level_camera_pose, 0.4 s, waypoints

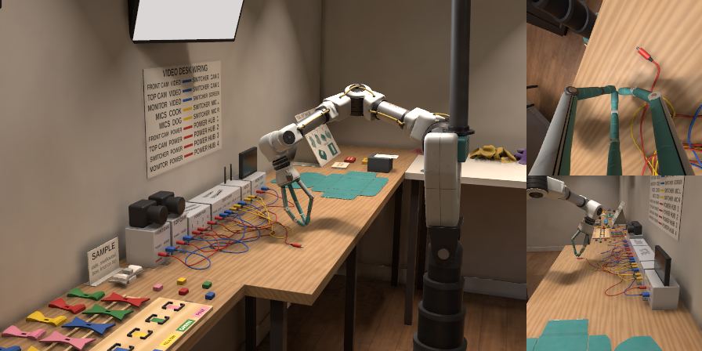R 150 652 2148, 40 90 -15, -83 43 36, 4, tips 0 -3 196, 2 15 201, -6 5 200. Base. Camera 717, 0 22 98, 100 0 0
R537663787540590485417543536004t500500500i500500500m500500500 B500500500

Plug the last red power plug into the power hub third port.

R525669769502600498415503553002t500501500i501499500m500499499
